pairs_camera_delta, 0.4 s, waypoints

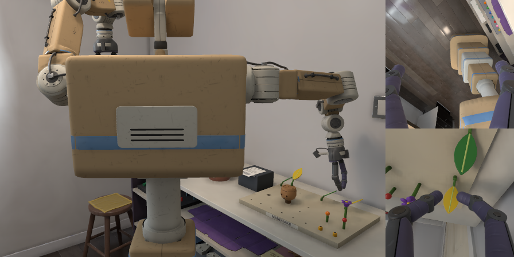R 554 213 1202, 15 99 0, 68 -11 72, 19, tips 0 -18 146, 0 17 146. L -333 -197 1256, 0 98 20, 100 0 0, 126, tips 0 75 146, 0 -74 147. Base. Camera 565, -1 -98 -20

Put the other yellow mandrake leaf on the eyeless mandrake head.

R: position x=+18 y=+62 z=+7 rotation rx=+0.1 ry=+9.9 rz=-1.4 grip=+1 thumb thumb_x=+0 thumb_y=-1 thumb_z=+0 index index_x=+0 index_y=+1 index_z=+0 | L: position x=+0 y=+0 z=+0 rotation rx=-0.1 ry=+0.0 rz=-0.1 | base forward=+0 left=+0 turn_left=+0.0
